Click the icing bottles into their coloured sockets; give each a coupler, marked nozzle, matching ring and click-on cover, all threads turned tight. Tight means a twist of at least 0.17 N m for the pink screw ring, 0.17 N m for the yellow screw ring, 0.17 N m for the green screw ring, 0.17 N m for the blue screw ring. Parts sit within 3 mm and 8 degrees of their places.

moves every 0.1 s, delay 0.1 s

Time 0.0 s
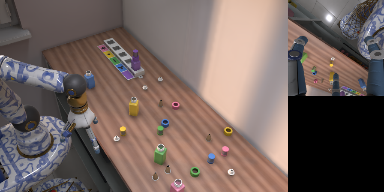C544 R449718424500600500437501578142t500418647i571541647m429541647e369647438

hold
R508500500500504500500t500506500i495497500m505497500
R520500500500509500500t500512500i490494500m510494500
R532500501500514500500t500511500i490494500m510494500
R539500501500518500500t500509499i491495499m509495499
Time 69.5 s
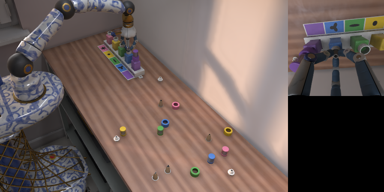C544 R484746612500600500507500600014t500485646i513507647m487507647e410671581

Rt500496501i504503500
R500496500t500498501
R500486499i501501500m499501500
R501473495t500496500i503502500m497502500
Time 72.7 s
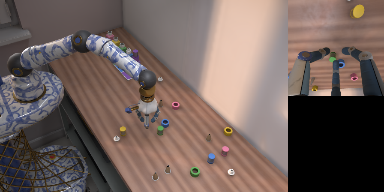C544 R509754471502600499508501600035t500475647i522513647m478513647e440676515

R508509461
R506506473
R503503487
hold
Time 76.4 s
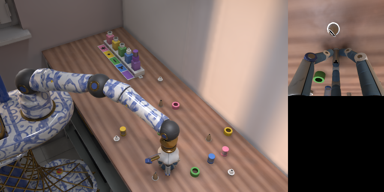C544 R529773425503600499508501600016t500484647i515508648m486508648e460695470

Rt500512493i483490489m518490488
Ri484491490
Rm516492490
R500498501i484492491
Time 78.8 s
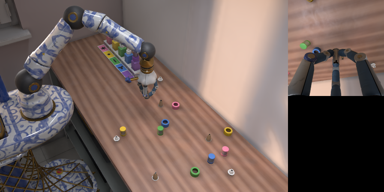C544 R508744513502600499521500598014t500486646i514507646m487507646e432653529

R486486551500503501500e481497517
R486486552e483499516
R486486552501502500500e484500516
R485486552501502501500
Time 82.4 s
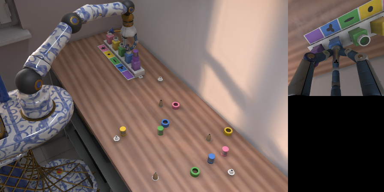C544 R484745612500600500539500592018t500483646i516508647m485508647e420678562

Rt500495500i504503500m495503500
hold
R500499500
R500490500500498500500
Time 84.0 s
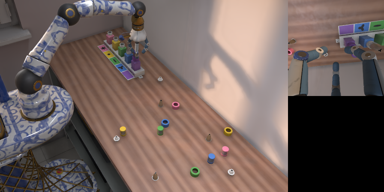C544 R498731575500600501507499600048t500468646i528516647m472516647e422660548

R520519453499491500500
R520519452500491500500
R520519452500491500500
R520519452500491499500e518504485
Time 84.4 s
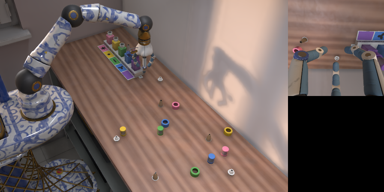C544 R506740555500600500494500600048t500468646i528516647m472516647e428659541

R520520451500491499500e519506485
R520519452500491499500e520507483
R520519452500491500500e522509481
R520520452500491500500
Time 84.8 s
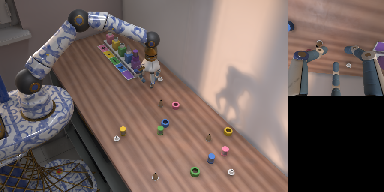C544 R514748534500600501480499598048t500468646i528516647m472516647e437661534

R520520453500491499500
R519519453500491499500
R519519453500491499500
R520519453500491499500
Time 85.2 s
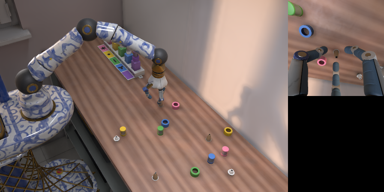C544 R522756514500600501467499594048t500468646i528516647m472516647e446666524

R519519454500491499500e521521475
R516515461500491500500
R512511471500493499500
R507506483500496499500
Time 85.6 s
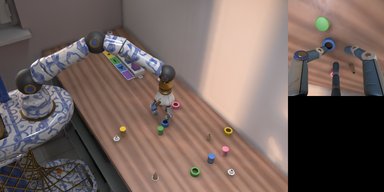C544 R529764495499600501455499589048t500468646i528516647m472516647e455674513

hold
hold
hold
hold
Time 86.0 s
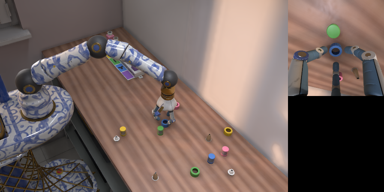C544 R531766491500600501452499587048t500468646i528516647m472516647e457676510

hold
R501509500
R502518501499500500500t500502500i497498500m503499500
R502520500t500504500i495497500m504498500
R500514501t500504500m504498500
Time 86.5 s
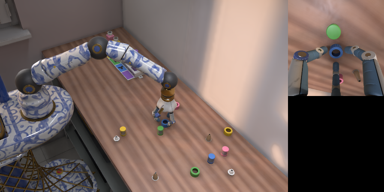C544 R531769491500600500452500588048t500468646i527516647m473516647e457678510

R499507500t500504500i495497500m504497500
Rt500504500i495497500m504497500
R500500500t500504500i495497500m504497500
R500500500t500504501i499500500m501500500
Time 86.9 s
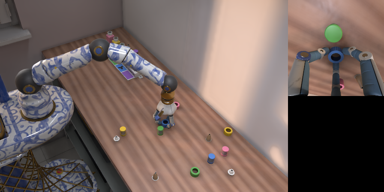C544 R531773491500600500452500587036t500474647i522512647m477513647e458680510

Rt500508497i489494495m511494495
Rt500516492i478487487m522488488
Rt500522488i470482480m530482481
Ri471483481m529483482
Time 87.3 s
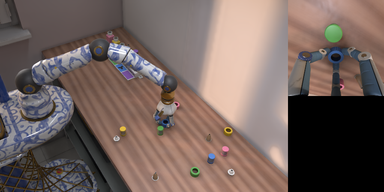C544 R531773491500600500452500587032t500476646i520512646m479512646e458680510

Ri471484482
hold
R500498500500499500500
R499489503500496500500
R497480508500492500500
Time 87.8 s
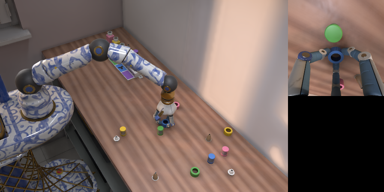C544 R531773491500600500451500587031t500476646i520511646m479512646e458680510

R491473520500487500500
R486471532500483500500
R483473541500481500500e480474522
R481475545500481500500e479477523
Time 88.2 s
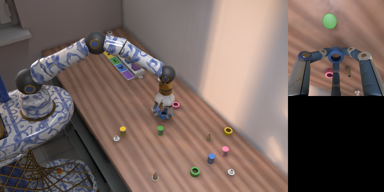C544 R527762501500600500434500575031t500476646i520511646m479512646e451669516

R480478546500481500500e479479521
R480480545500481501500e480483518
R480481547500481501500
R480482547500481501500
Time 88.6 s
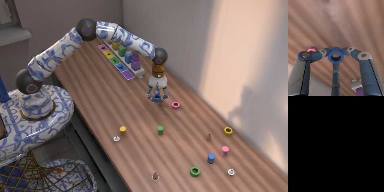C544 R521753518501600500418501557031t500476646i520511646m479512646e444662523

R480482547501481500500
R480482546501481500500
R480482547500481500500e483492515
R480482547500481501500e484495515
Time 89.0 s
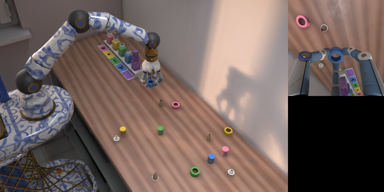C544 R513746538501600500405501532031t500476646i520511646m479512646e436656528

R480482547500482501500i471485482m527483483
R480482547500481500500
R480483547500481500500
R480482547501481501500
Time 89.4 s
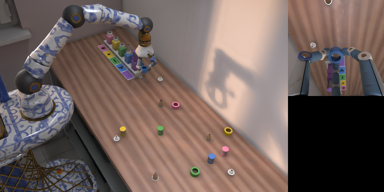C544 R505739558501600499400501506031t500476646i520512646m479512646e430654534

R480482547501481501500
R480483547501481500500
R480484547500481500500e493510517
R480485547500481500500e495514519
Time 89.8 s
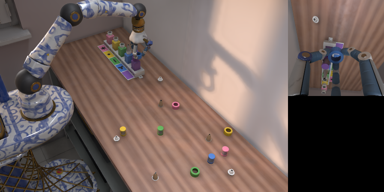C544 R496730581500600500403500474031t500476646i520512646m479512646e426657541

R480488548501481500500
R479492548501481500500
R480502546500481501500
R482512542500482501500e511530514
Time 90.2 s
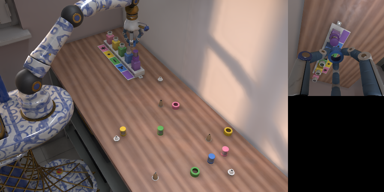C544 R489726598501600500412500452031t500476646i520512646m479512646e426662547

R489519527501484501500e515519502
R495519513501487500500e516509493
R498512504501492500500e510503493
R499505502e504500496
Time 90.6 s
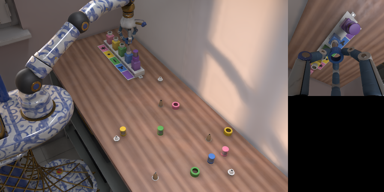C544 R484732611500600499426499433031t500476646i520512646m479512646e431672550

hold
hold
R501511500
R501522501i471485482m528484483
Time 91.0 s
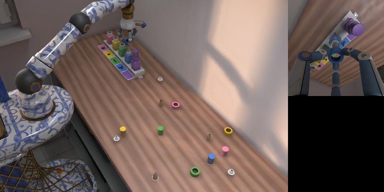C544 R484734611500600500428500431031t500476646i520512646m479512646e433672549

R501525501
R500520501
R500516500
R500513500
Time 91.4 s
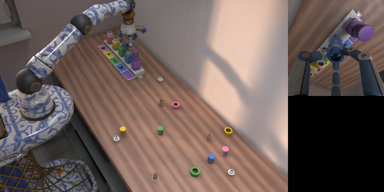C544 R484743612500600500428500431031t500476646i520512646m479512646e433674549

R500512499
R500510500
R500506500
hold
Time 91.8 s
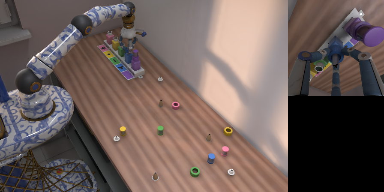C544 R484748612500600500428500431031t500476646i520512646m479512646e434675549

hold
R500500499500512500500
R500500499500525500500
R500500500500539500500
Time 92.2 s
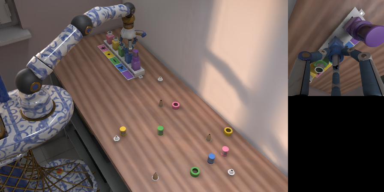C544 R484749612500600500424500435031t500476646i519512646m479512646e434674549

R500501500499549500500
R500501500499554500500
R500501500499554500500
R500501500499554500500
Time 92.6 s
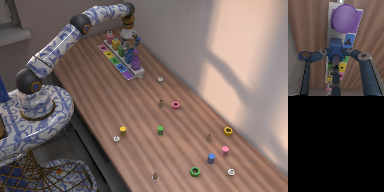C544 R484749612500600500400500504031t500476645i520512646m479512646e431674551

R500501500499555500500
R500501500499554500500
R500501500499555500500
R500501500499555500500
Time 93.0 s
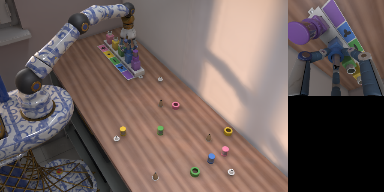C544 R484749612500600500425500566031t500476645i520512646m479512646e430674553

R500501501499555500500
R501501501500554500500
R501501500500554500500e493503508
R501501500499554500500
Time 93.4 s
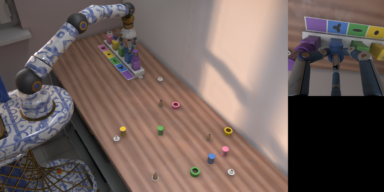C544 R484749612500600500495500600031t500476645i520512646m480512646e428675554

R501501501499554501500
R501501500499554501500
R501501500499555500500
R501501500499555500500
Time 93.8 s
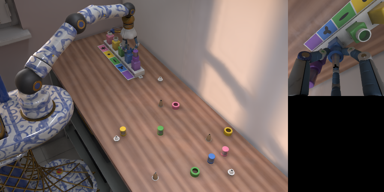C544 R484749612500600500567500574031t500476646i520511646m480512646e426676557

R501501500499555500500
R501501500499554500500
R501501500499555500500
R501501500500555500500
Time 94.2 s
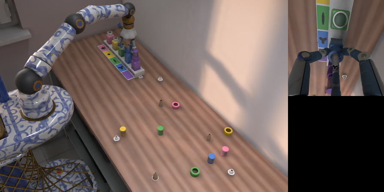C544 R484749612500600500600500495031t500476646i520511646m479512646e424678559

R501501500500555500500
R501501500499555500500t500522489i472486483m528485483
R501501500499554500500
R501501500500555500500
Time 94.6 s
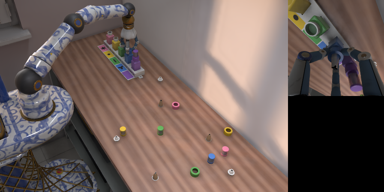C544 R484749612500600500574500432031t500476646i519511646m479511646e423678560

R501501500500554500500
R501501500499554500500e495506505
R501501500499554500500
R501501500500555500500
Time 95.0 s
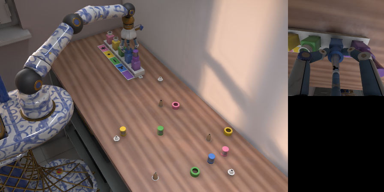C544 R484749612500600500494500400031t500476645i519512646m479512646e421680562

R501501499500553500500t500516493i478489489m522487489
R501501500500545500500t500506498i492496497m508495497
R501501500499533500500t500499500i501500500m500500501
R501501500500518500500t500498500i501500500m499500500
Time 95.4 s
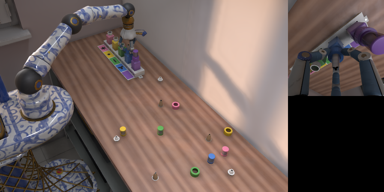C544 R484749612500600500436500423032t500476645i520512646m479512646e420680563

R501501500500507500500t500498500i501500500m499500500
Rt500498500i501501500m499500499
Rt500498500i502501500m499500499
R500499500500498500500t500499500m499500499
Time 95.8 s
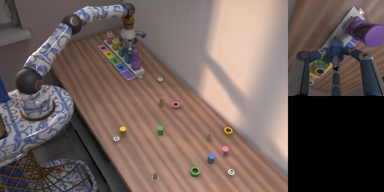C544 R485749612500600500424500435037t500474646i522513646m476514647e420681563

R500491500500494500500
R500483500500486500500
R500486500500469500500
R500494500501454500500t500499500i502501500m499500500
